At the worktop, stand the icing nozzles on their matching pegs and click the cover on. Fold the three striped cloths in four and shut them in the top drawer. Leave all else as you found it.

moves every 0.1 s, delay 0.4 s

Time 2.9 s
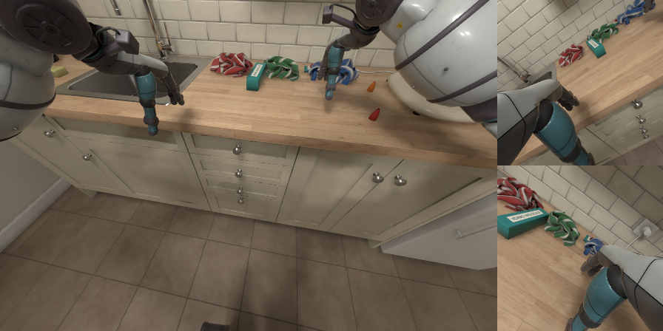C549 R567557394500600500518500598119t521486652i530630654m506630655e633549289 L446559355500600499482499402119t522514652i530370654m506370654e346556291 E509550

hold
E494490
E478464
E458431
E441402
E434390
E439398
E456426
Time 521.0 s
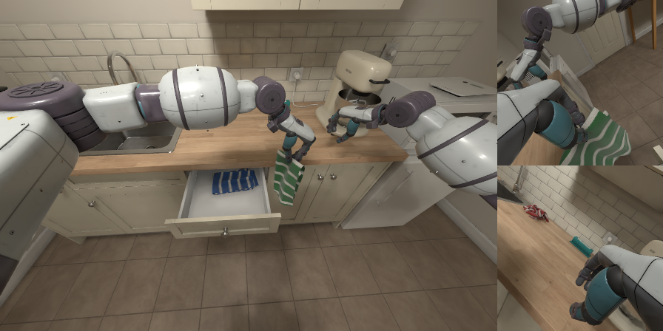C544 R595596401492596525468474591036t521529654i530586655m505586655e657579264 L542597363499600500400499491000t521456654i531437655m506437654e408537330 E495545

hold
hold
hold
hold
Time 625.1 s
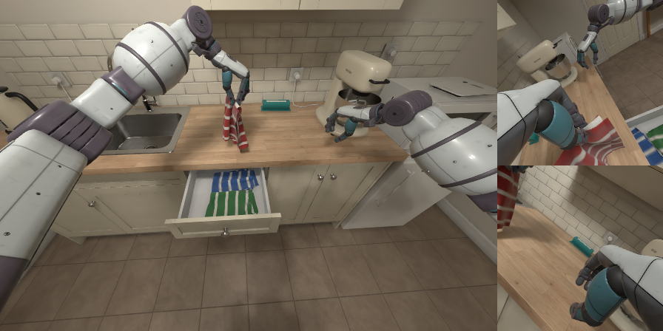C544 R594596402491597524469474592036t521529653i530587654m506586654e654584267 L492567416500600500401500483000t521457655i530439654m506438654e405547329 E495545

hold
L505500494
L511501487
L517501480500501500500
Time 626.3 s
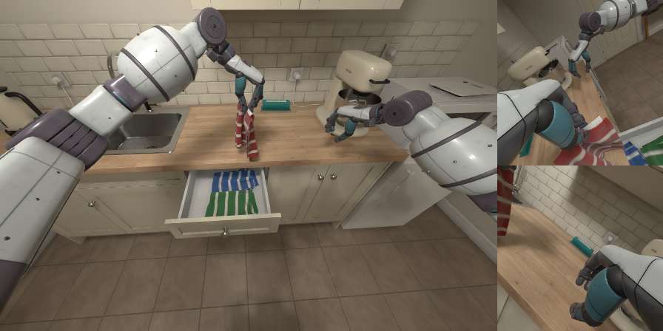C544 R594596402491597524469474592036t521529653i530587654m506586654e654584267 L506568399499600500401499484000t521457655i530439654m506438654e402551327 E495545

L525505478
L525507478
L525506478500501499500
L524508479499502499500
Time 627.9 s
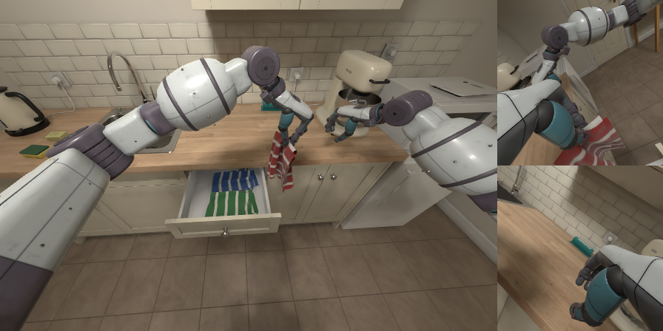C544 R594596402491597524469474592036t521529653i530587654m506586654e654584266 L539583367500600499400500490000t521457655i530439654m506438654e412561329 E495545

L503521496
L502517497e498506497
L501513498
L500507499
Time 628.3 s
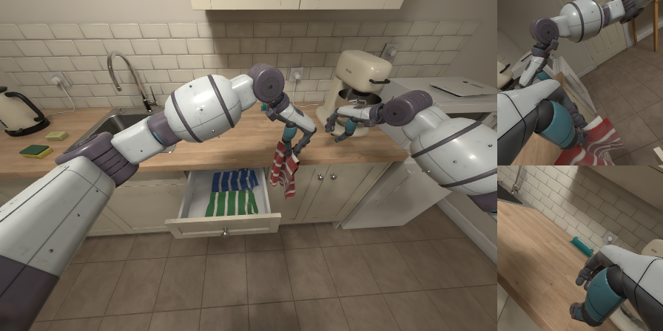C544 R594596402491597524469474592036t521529653i530587654m506586654e654584267 L541591364500600499400500491000t521457655i530439654m506438654e413565328 E495545

hold
hold
hold
hold
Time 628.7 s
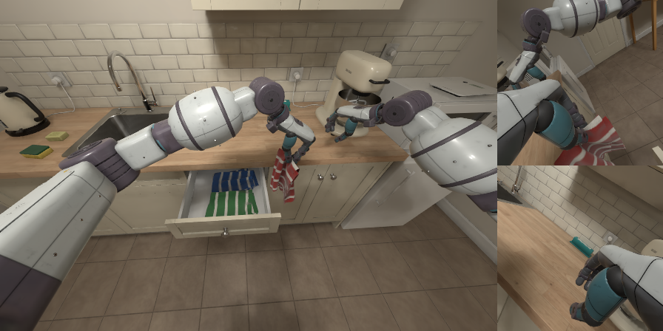C544 R594596402491597524469474592036t521529653i530587654m506586654e654584267 L542598363500600499400500491000t521457655i530439654m506438654e412569327 E495545

hold
hold
hold
hold
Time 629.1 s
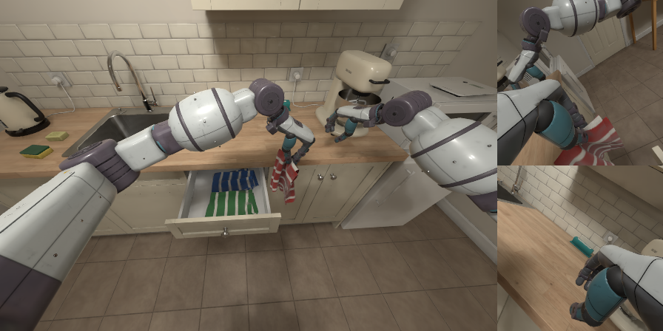C544 R594596402491597524469474592036t521529653i530587654m506586654e654584267 L542598363500600499400500491000t521457655i530439654m506438654e412569327 E495545

hold
hold
hold
L501502501500500503500
L502504501500500506500
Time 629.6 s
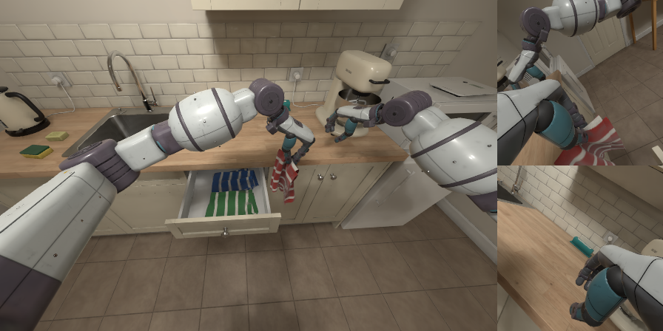C544 R594596402491597524469474592036t521529653i530587654m506586654e654584267 L542598363500600499400500491000t521457655i530439654m506438654e412569327 E495545

L504506502499500510500
L506508502499500512500
L507509502499500513500
L506509501499500513500
L505509502499500513500
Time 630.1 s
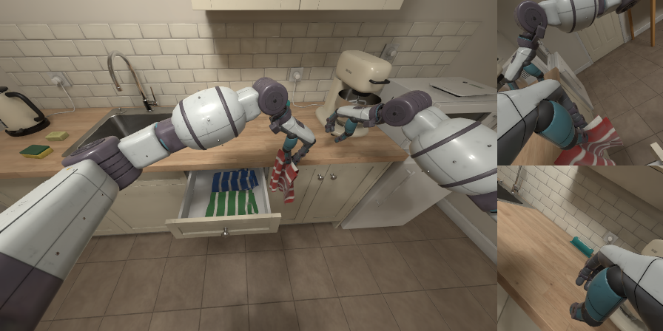C544 R594596402491597524469474592036t521529653i530587654m506586654e654584267 L542600363492600499401492491000t521457655i530439654m506438654e416567329 E495545

L505509502499500513500
L506508502499500512500
L505507501499500511500
L504506501500500508500m500504498
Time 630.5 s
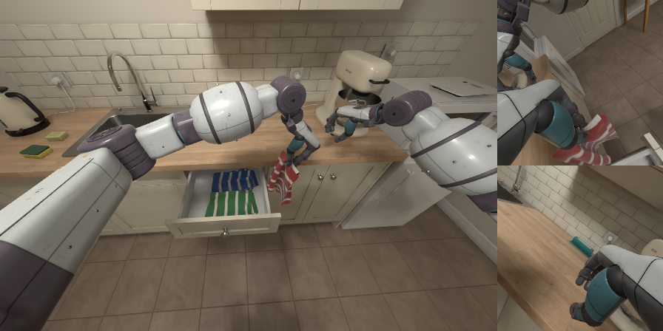C544 R594596402491597524469474592036t521529653i530587654m506586654e654584267 L544603364473596498404473492000t521457655i530439654m506438654e427561332 E495545

L502504501500500506500
L501501501
hold
Lm500504498
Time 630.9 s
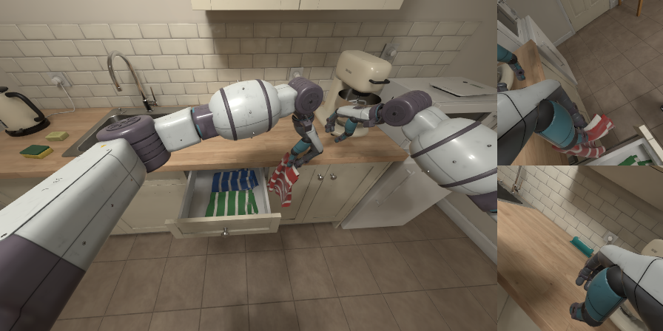C544 R594596402491597524469474592036t521529653i530587654m506586654e654584267 L545607364459591496409459492000t521457655i530439654m506438654e436557334 E495545

hold
hold
hold
hold
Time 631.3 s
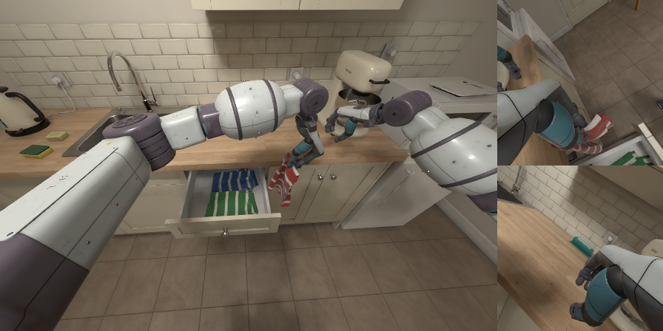C544 R594596402491597524469474592036t521529653i530587654m506586654e654584267 L545607364456590496410456492000t521457655i530439654m506438654e438556335 E495545

hold
hold
hold
hold
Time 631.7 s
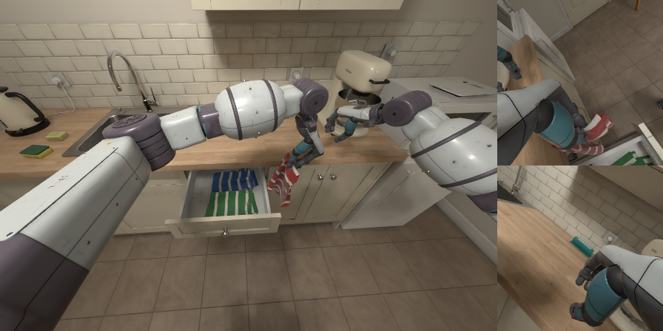C544 R594596402491597524469474592036t521529653i530587654m506586654e654584267 L545607364457590496410456492000t521457655i530439654m506439654e438556335 E495545

hold
hold
hold
hold
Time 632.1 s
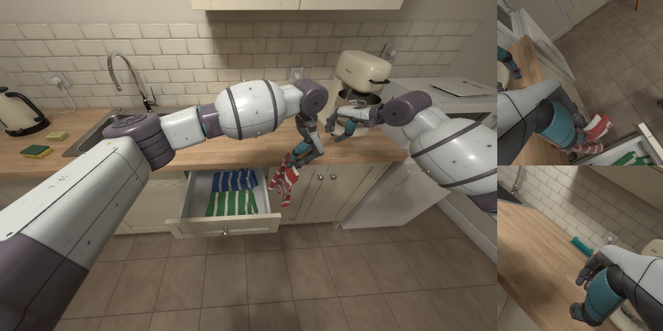C544 R594596402491597524469474592036t521529653i530587654m506586654e654584267 L545607364457590496410456492000t521457655i530439654m506439654e438556335 E495545

hold
hold
hold
hold
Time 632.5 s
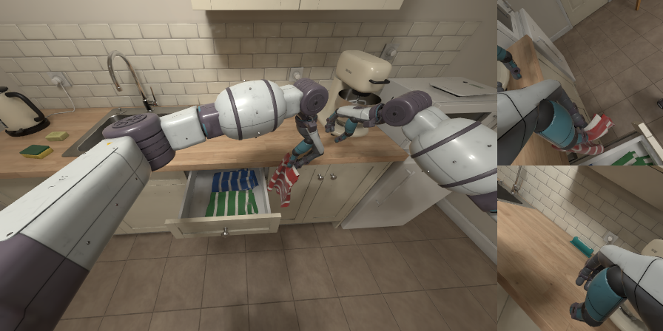C544 R594596402491597524469474592036t521529653i530587654m506586654e654584267 L545607364457590496410456492000t521457655i530439654m506439654e438556335 E495545

L498503502500500499500
L496506504500500497500
L493508506500500495500
L491509507501500494500e483508496
L489511507501500494500e481509495
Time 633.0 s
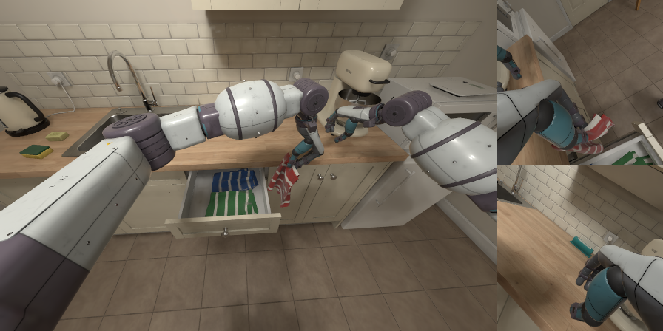C544 R594596402491597524469474592036t521529653i530587654m506586654e654584267 L545607364457590496410456492000t521457655i530439654m506439654e438556335 E495545

L488511505501500494500e479512494
L488512502500500493500e478515493
L487511500500500493500
L485511498501501493500
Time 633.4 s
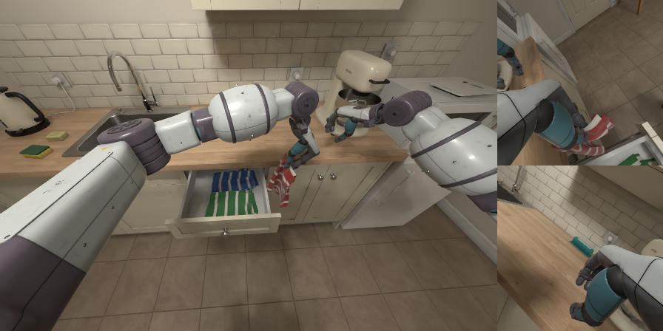C544 R594596402491597524469474592036t521529653i530587654m506586654e654584266 L543610367462592497408462492000t521457655i530439654m506439654e433559334 E495545

L483511497501501493500
L481512496500501493500
L481511497500500493500
L481511496500500493500
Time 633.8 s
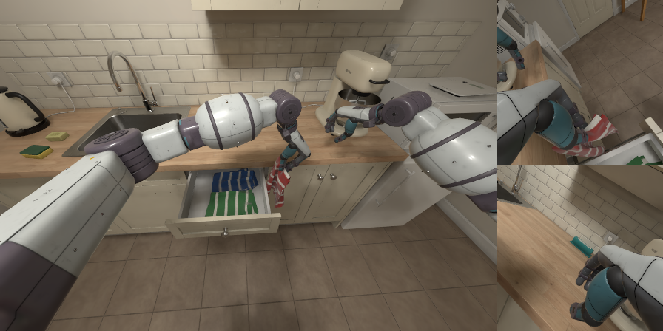C544 R594596402491597525469474592036t521529653i530587654m506586654e654584266 L538615368471596497405471492000t521457655i530439654m506439654e424565331 E495545

L480511496501501493500
L479511496501501493500
L480510496500500493500
L480510496500500493500
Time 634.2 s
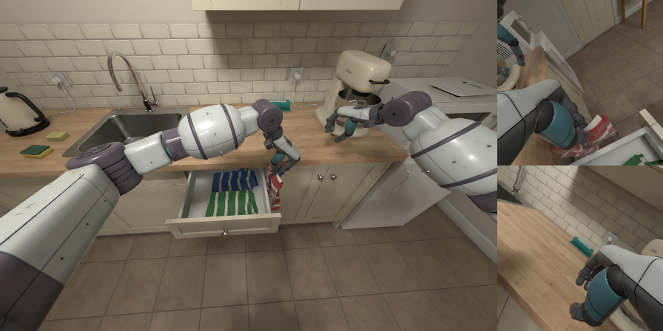C544 R594596402491597525469474592036t521529653i530587654m506586654e654584267 L530621367482598499402482492000t521457655i530439654m506439654e410574324 E495545

L480510496500501494500e475510483
L481509496500501494500e476508484
L481508495500500494500
L480509495500500494500
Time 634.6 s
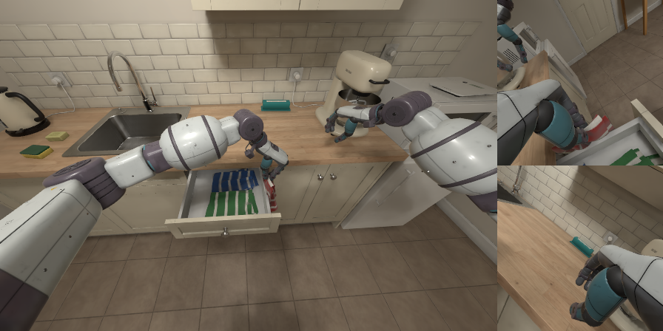C544 R594596402491597525469474592036t521529653i530587654m506586654e654584267 L522625365493600499401493493000t521457655i530439654m506439654e398580317 E495545

L479509495500501494500
L480508495500501494500
L480508495500500495500
L481508495500500495500
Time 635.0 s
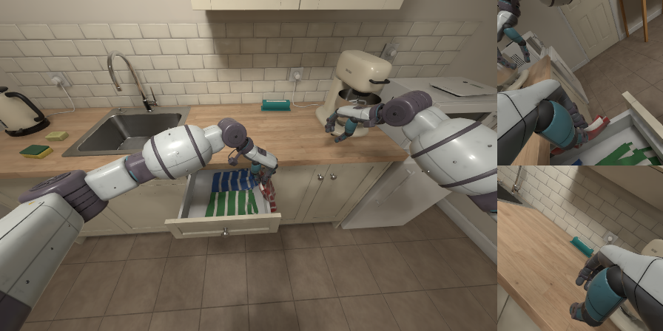C544 R594596402491597524469474592036t521529653i530587654m506586654e654584266 L515628364500600500400500494000t521457655i530439654m506439654e390582312 E495545

L481509495501500494500
L481509496501501494500
L481509496500501495500
L482508497500500495500
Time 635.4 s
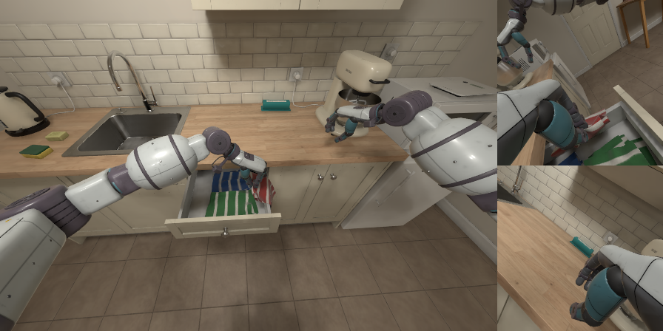C544 R594596402491597525469474592036t521529653i530587654m506586654e654584266 L506632362510600500401510494000t521457655i530439654m506439654e380587302 E495545

L482509496500500495500e486503483
L482510497500500496500
L483509497500500496500
L483510496500500496500
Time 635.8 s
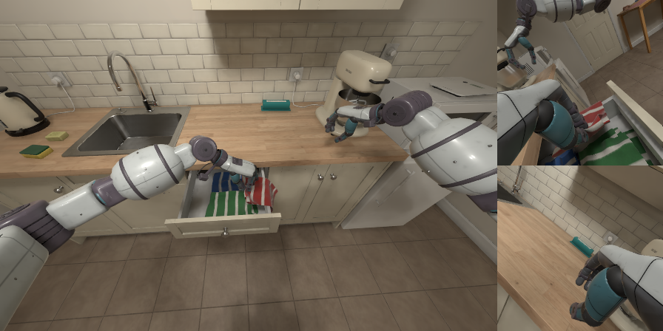C544 R594596402491597525469474592036t521529653i530587654m506586654e654584266 L499635360518598501402518495000t521457655i530439654m506439654e373591293 E495545

L483509497500500496500
L483509498500500496500
L484509498500500496500
L486508497500500496500
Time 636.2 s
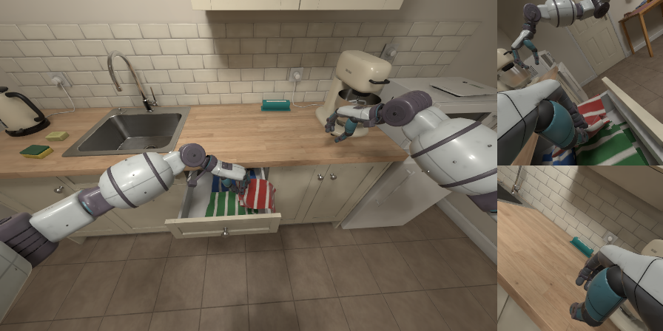C544 R594596402491597524469474592036t521529653i530587654m506586654e654584267 L492639359524597501403524495000t521457655i530439654m506439654e367593286 E495545

L487507497500500496500
L490506498
L493505499500500498500
L496502500
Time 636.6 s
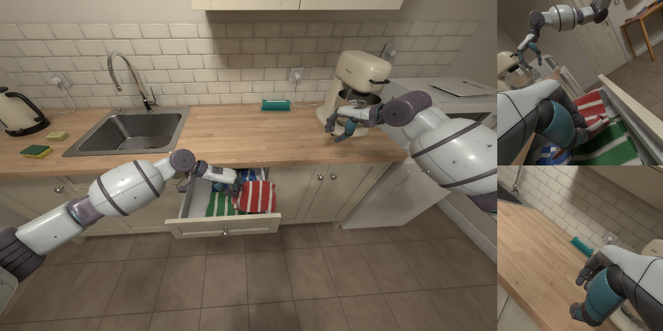C544 R594596402491597524469474592036t521529653i530587654m506586654e654584266 L485643358530595502405530495000t521457655i530439654m506439654e364595280 E495545

hold
hold
hold
hold
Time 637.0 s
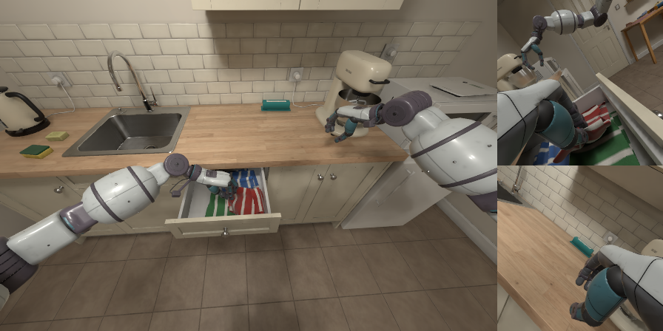C544 R594596402491597524469474592036t521529653i530587654m506586654e654584267 L481645357534594502406534495000t521457655i530439654m506439654e362597277 E495545

L501495500500500501500
L502490501500500502500
L503484501500500503500
L504482501499500504500e498486511
L505481501500500505500
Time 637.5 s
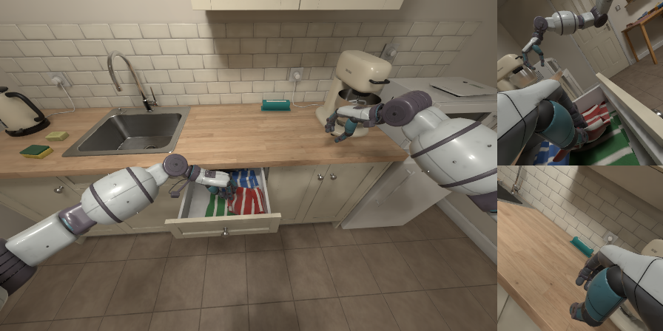C544 R594596402491597524469474592036t521529653i530587654m506586654e654584267 L481645357534594502406534495000t521457655i530439654m506439654e362597277 E495545

L506481501500500505500
L507482501500500504500
L508483501499500504500
L509485501499500504500
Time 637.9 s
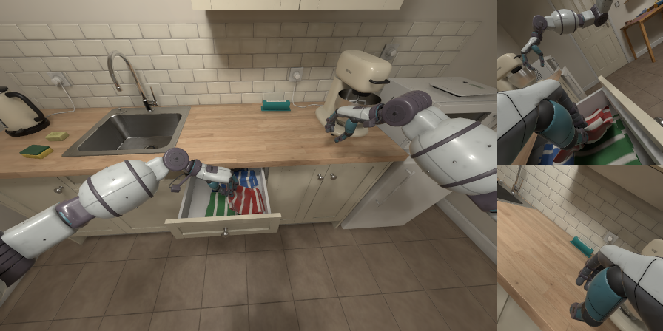C544 R594596402491597524469474592036t521529653i530587654m506586654e654584267 L482638358528596502404528495000t521457655i530439654m506439654e362591281 E495545

L510485501500500503500
L511486501500500503500
L512487501500500503500
L512488502500500504500
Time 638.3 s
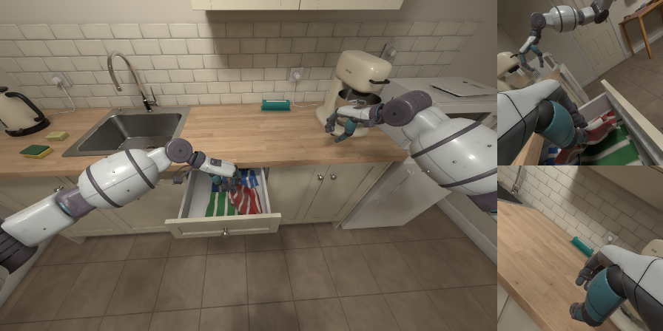C544 R594596402491597524469474592036t521529653i530587654m506586654e654584267 L485631358523597501403523495000t521457655i530439654m506439654e363588285 E495545

L512489501499500504500e508490515
L511489502500500503500
L510490501500500503500
L510491500500499503500
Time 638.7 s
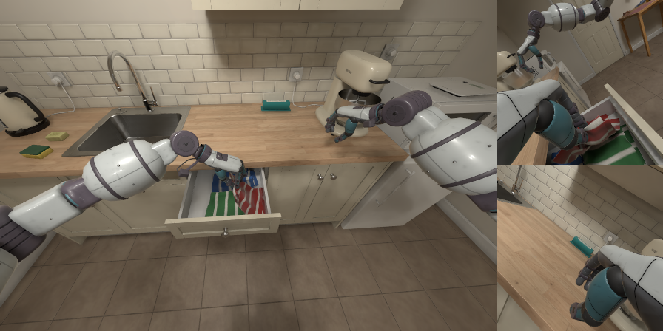C544 R594596402491597524469474592036t521529653i530587654m506586654e654584267 L490625358517598501402517495000t521457655i530439654m506439654e367585291 E495545

L510492501500499503500
L509493501500499503500
L508494501
L507496500500500502500
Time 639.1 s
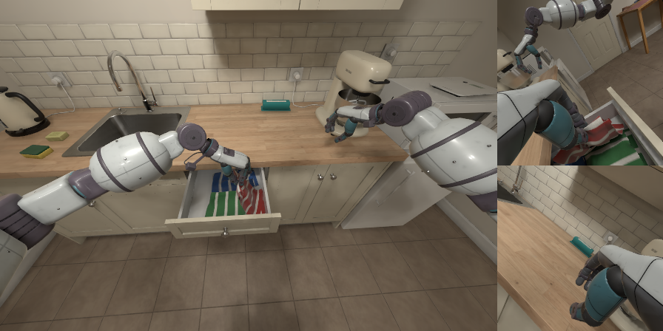C544 R594596402491597524469474592036t521529653i530587654m506586654e654584267 L494621359513599501401513494000t521457655i530439654m506439654e370582297 E495545

L504498500
L502498500
hold
hold
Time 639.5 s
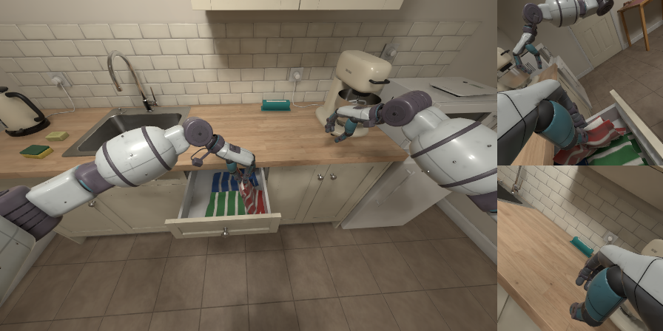C544 R594596402491597524469474592036t521529653i530587654m506586654e654584267 L498619359509600501401509494000t521457655i530439654m506439654e373580300 E495545

hold
hold
hold
L496502500
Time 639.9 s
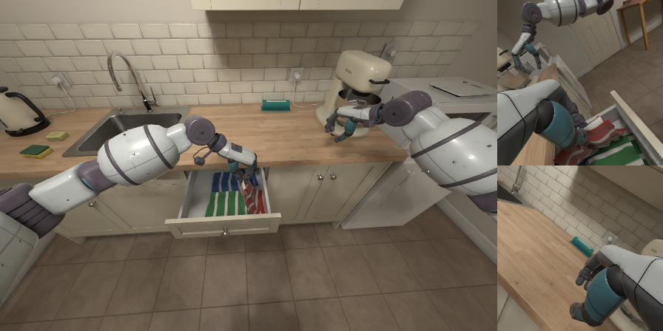C544 R594596402491597524469474592036t521529653i530587654m506586654e654584267 L498618359509600501401509494000t521457655i530439654m506439654e373580301 E495545

L492504499500500498500
L487506499500500497500
L484508498500500496500
L484509498500500496500
L484510499500501496500
L484510499500501496500
L483512498500500496500e488504484
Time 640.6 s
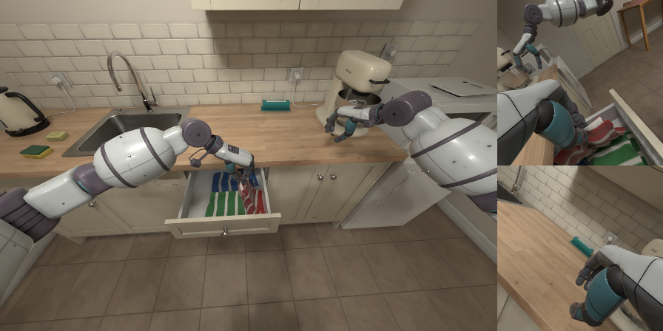C544 R594596402491597524469474592036t521529653i530587654m506586654e654584266 L494620359511599501401512494000t521457655i530439654m506439654e369581296 E495545

L484512498500500496500e489504484
L484512499500500496500e490505485
L484513499500500495500e492507484
L484516499500500495500
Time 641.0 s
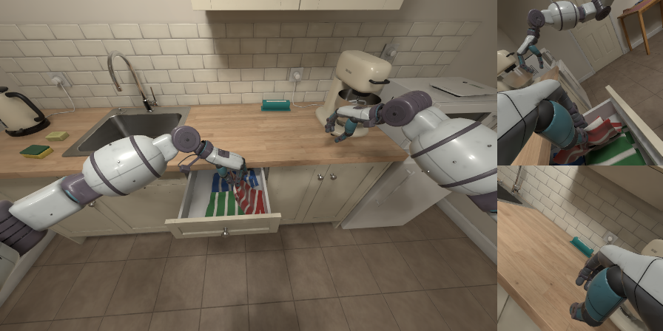C544 R594596402491597524469474592036t521529653i530587654m506586654e654584266 L488624358518598501402518494000t521457655i530439654m506439654e364584289 E495545

L484515499500500496500
L485516498500500496500
L485516499500500496500
L486517499500500496500
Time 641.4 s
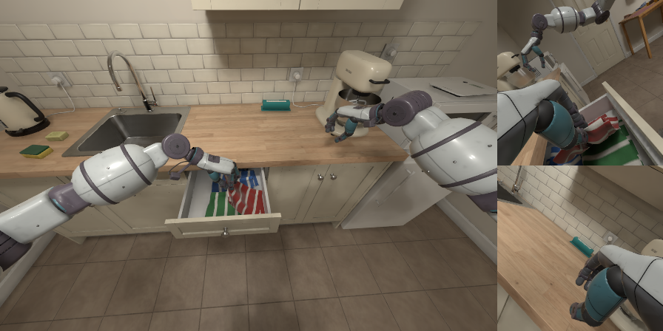C544 R594596402491597524469474592036t521529653i530587654m506586654e654584266 L481630358524597501403524494000t521457655i530439654m506439654e360587282 E495545

L487516499501500496500
L487517499501500496500
L487517499500500497500
L488516499500500498500
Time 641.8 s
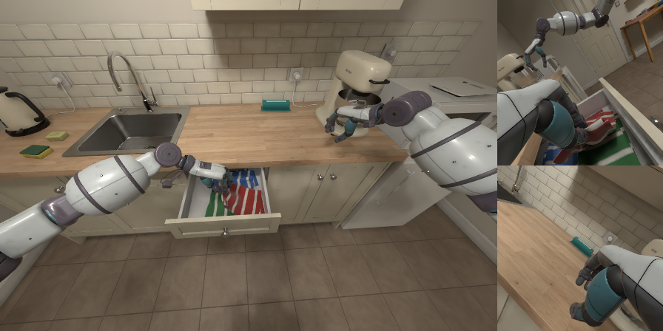C544 R594596402491597524469474592036t521529653i530587654m506586654e654584267 L475636357530595501405530494000t521457655i530439654m506439654e358590276 E495545

L489517499500500498500e498504492
L490517499500500498500e498505493
L490517499500500498500e499506492
L490516499500500498500e500507492
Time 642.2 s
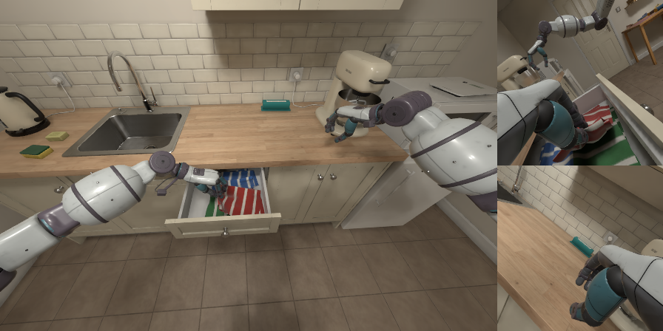C544 R594596402491597524469474592036t521529653i530587654m506586654e654584267 L471642357535594502406535495000t521457655i530439654m506439654e357593272 E495545

L491513499e500505494
L492514498e500504495
L493511500500500501500e500501498
L494509500500500502500
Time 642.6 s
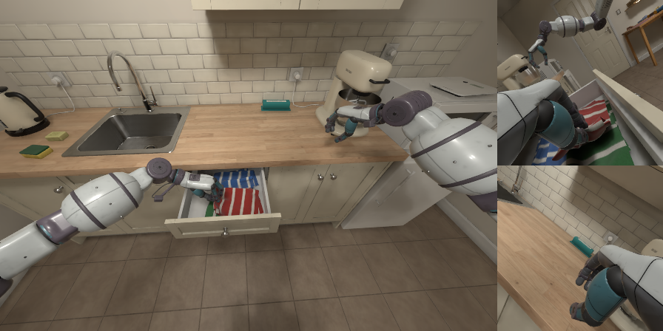C544 R594596402491597524469474592036t521529653i530587654m506586654e654584266 L466649357538593501408538494000t521457655i530439654m506439654e356596269 E495545

L495509499500500503500
L496508499500500504500
L497505500
L498503500500500502500
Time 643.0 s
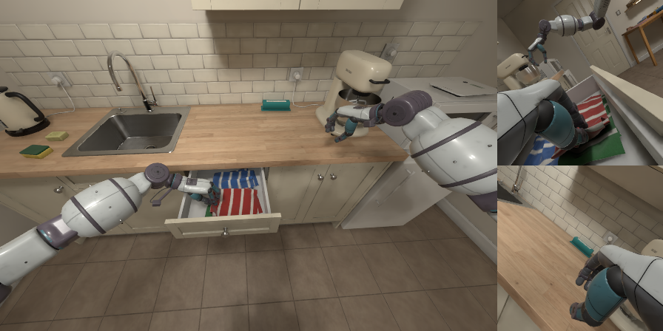C544 R594596402491597525469474592036t521529653i530587654m506586654e654584267 L462655357538592502408538495000t521457655i530439654m506439654e357597267 E495545

L499502500
hold
hold
hold
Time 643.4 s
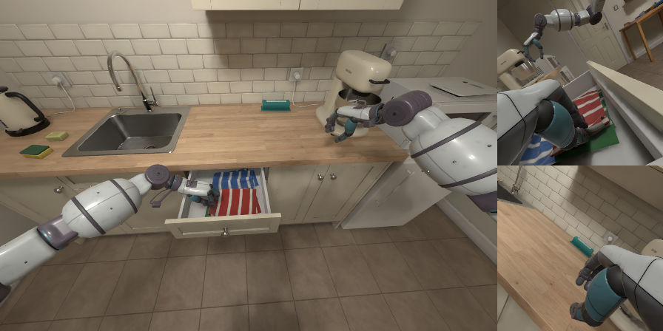C544 R594596402491597524469474592036t521529653i530587654m506586654e654584267 L461658356535594502406535495000t521457655i530439654m506439654e356597267 E495545

Lt502482494i500507497m500502498
Lt501493497i500496500m500492500
Lt501506498i500483501m500484500
Lt500510499i500480500m501484500
Lt500513500i500478499m500484501
Lt500508500i500488499m500491501
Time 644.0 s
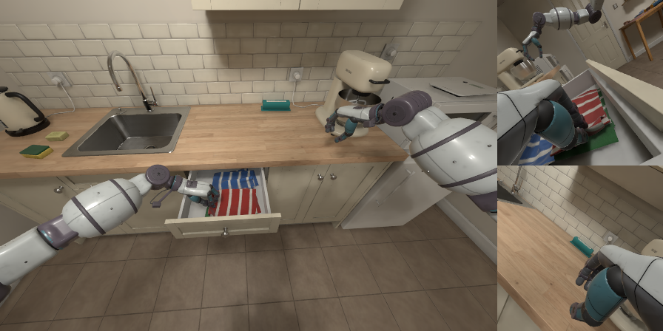C544 R594596402491597524469474592036t521529653i530587654m506586654e654584267 L461659356534594502406534495000t521457654i530439654m505438653e356597267 E495545

Lt500502500i500496500
hold
hold
hold
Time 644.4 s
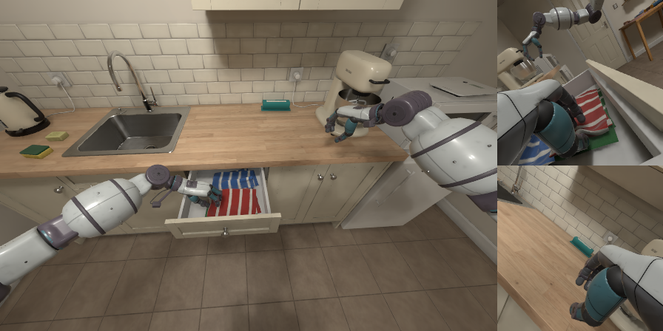C544 R594596402491597524469474592036t521529653i530587654m506586654e654584267 L461659356534594502406534495030t521468653i530416654m506418654e356597267 E495545

L499499500
L498498500
L497494500
L497490500500501499500
L496487501
L495485501
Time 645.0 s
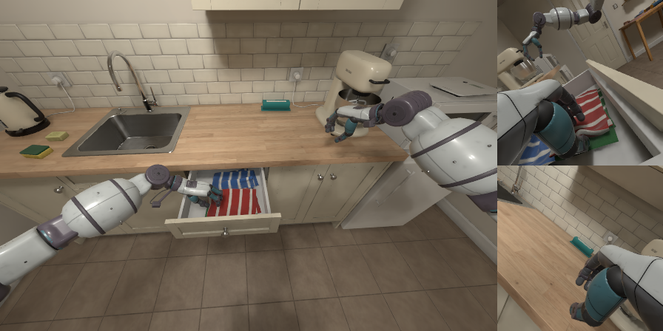C544 R594596402491597524469474592036t521529653i530587654m506586654e654584267 L460658356534594502406534495030t521467653i530417655m506417654e356596267 E495545

L494482500
L493479499500499501500
L493475499500498501500e490484499
L492470500499498501500e489481499
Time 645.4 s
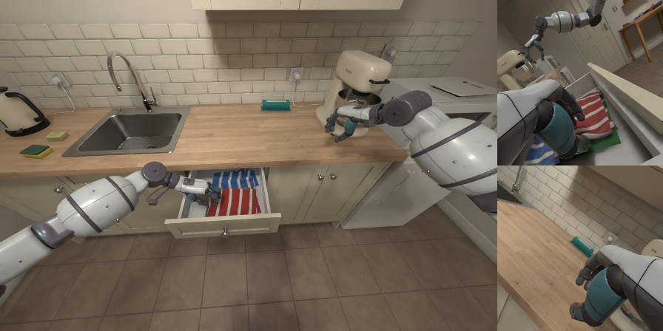C544 R594596402491597524469474592036t521529653i530587654m506586654e654584267 L459654357534594502406534495030t521467653i530417655m506417654e355595266 E495545

L491466500499498502500
L490464500500497502500
L488464500500493502500
L486465501499490501500
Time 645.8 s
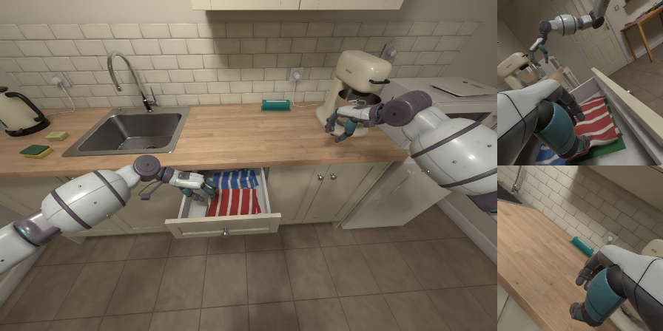C544 R594596402491597524469474592036t521529653i530587654m506586654e654584267 L455643356533594502406533493030t521467653i530417655m506417654e351588266 E495545

L483466504499486501500e484475486
L480467508500484501500e484473486
L477467513500483501500
L475467516500483501500
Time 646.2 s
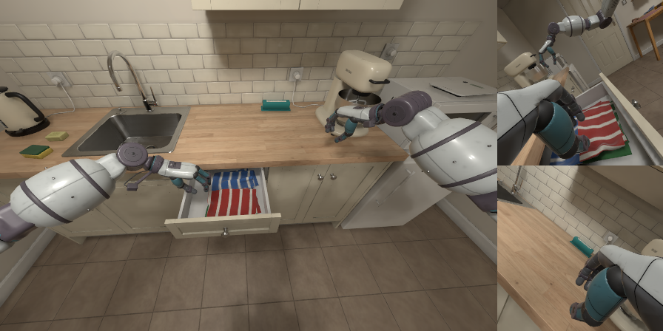C544 R594596402491597524469474592036t521529653i530587654m506586654e654584266 L450628357530595504406530484030t521467653i530417655m506417654e345580262 E495545

L475468517500484501500
L476472515499486502500
L480479513499489501500
L485485510500492501500
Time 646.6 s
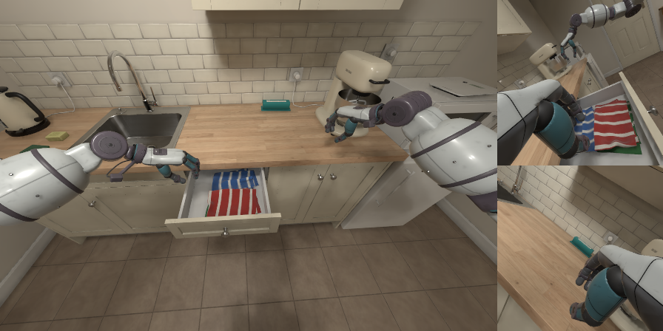C544 R594596402491597524469474592036t521529653i530587654m506586654e654584267 L441613362526596511412528462030t521467653i530417655m506417654e339570257 E495545

L492492506
hold
hold
hold
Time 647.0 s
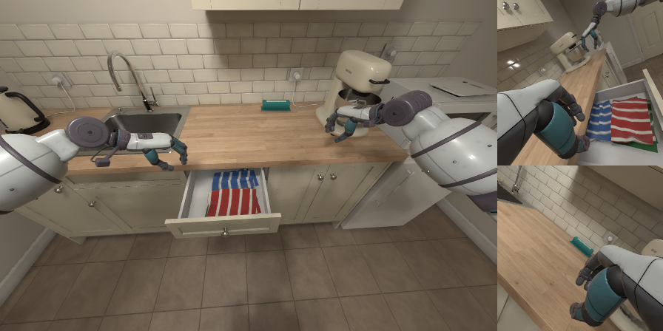C544 R594596402491597524469474592036t521529653i530587654m506586654e654584267 L432604368522597513419526447030t521467653i530417655m506417654e337564255 E495545

R490501496502498498500t500496500i500504500m500504500
R477503491504496496500t500493500i500507500m500508500
R464505486507495494500t500489500i500510500m500510500
R457506483508494493500i500508500m500508500
R454508481509493492500m500505500
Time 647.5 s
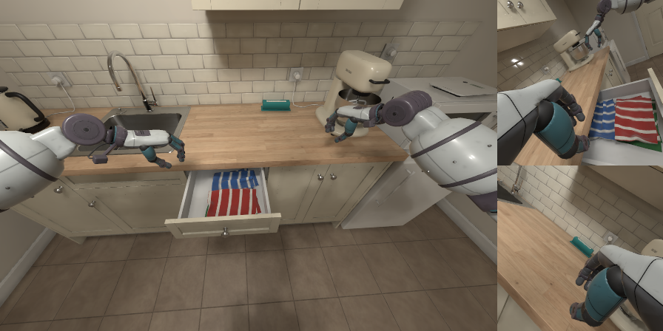C544 R594596402491597524469474592036t521529653i530587654m506586654e654584266 L432603369522597514419526447030t521467653i530417655m506417654e337564255 E495545

R454507481509493492500
R454508479508493492500
R454508479508493493500
R455508479509493493500
